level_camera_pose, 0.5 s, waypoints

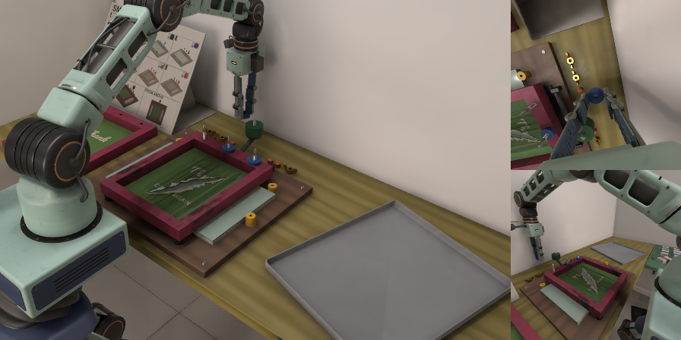R -8 718 1361, 0 100 -1, 63 1 78, 33. Base. Camera 1621, 2 56 83, 100 -3 0
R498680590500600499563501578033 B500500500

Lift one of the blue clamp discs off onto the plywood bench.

R498699591500600500563499578023
